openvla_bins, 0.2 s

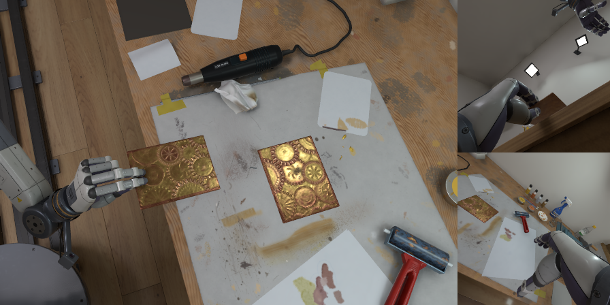R 49 273 411, -6 35 94, 95 -27 16, 96, tips 15 -12 123, 21 106 124, 4 106 125, -13 107 122, -28 104 102. L -161 47 691, 95 -28 16, -6 34 94, 0, tips 15 -40 124, 23 -53 125, 7 -53 125, -9 -40 60, -21 -39 54. Camera 694, 6 -35 -94

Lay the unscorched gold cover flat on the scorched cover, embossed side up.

128 128 128 128 128 128 255 128 128 128 128 128 128 128 128 128 128 128 128 128 128 128 129 125 121 128 128 128 1 128 128 128 128 128 128 128 128 128 128 127 127 127 127 126
